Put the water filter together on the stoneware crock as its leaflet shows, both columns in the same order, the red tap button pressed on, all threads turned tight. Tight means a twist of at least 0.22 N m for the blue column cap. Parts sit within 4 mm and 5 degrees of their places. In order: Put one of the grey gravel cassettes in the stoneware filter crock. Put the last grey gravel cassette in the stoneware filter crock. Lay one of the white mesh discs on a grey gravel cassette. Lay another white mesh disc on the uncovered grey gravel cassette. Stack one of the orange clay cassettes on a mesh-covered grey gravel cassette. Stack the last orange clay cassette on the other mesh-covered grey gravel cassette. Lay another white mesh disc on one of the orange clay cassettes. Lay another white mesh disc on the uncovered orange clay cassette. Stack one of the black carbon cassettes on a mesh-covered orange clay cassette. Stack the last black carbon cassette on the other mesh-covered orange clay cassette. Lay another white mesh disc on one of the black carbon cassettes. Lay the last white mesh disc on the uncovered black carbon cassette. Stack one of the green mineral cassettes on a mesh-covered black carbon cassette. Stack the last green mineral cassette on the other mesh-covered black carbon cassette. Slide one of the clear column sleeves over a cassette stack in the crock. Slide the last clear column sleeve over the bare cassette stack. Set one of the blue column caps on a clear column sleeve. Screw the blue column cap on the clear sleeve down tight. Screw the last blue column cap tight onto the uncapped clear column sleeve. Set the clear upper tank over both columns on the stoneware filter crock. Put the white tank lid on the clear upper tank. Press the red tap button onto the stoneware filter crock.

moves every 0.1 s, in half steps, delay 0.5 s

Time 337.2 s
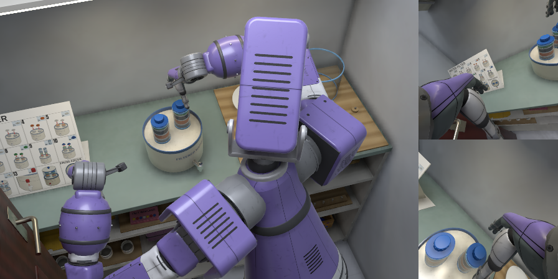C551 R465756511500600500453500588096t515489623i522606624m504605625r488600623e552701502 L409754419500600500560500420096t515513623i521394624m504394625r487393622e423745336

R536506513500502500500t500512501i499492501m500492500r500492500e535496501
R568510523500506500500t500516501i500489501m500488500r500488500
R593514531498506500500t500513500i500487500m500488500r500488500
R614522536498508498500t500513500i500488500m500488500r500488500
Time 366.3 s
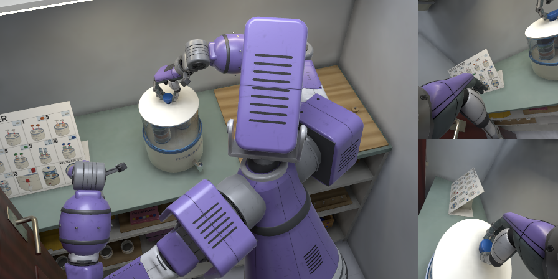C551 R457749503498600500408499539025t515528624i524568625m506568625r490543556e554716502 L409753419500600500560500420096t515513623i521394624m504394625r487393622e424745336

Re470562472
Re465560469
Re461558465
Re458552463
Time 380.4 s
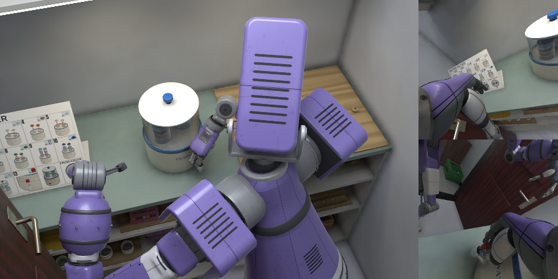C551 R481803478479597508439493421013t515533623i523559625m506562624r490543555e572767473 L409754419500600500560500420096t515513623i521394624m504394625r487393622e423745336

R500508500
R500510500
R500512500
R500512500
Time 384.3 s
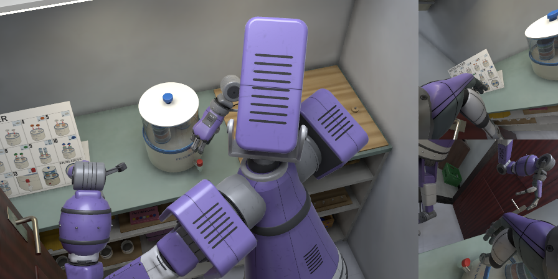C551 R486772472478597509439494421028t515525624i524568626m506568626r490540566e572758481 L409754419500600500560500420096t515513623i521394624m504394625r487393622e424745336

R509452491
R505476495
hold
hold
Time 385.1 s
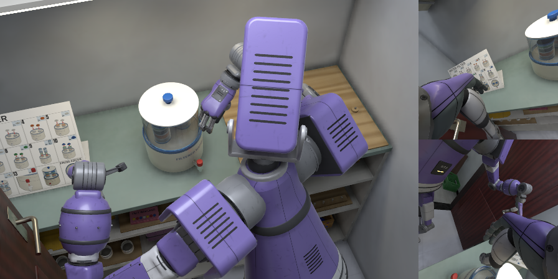C551 R493741465478597509439494421028t515525624i524568626m506568626r490540566e565747491 L409754419500600500560500420096t515513623i521394624m504394625r487393622e423745336

hold
hold
hold
hold
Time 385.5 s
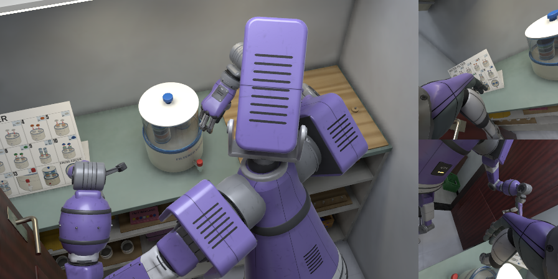C551 R493741465478597509439493421028t515525624i524568626m506568626r490540566e565747491 L409754419500600500560500420096t515513623i521394624m504394625r487393622e423745336

hold
hold
hold
hold
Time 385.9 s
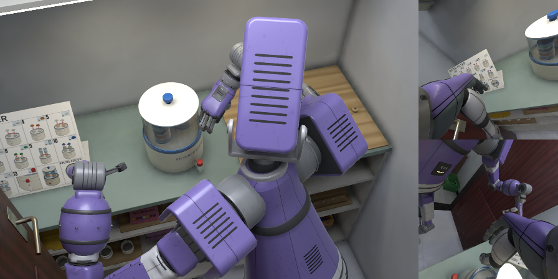C551 R493741465478597509439493421028t515525624i524568626m506568626r490540566e565747491 L409754419500600500560500420096t515513623i521394624m504394625r487393622e423745336

done
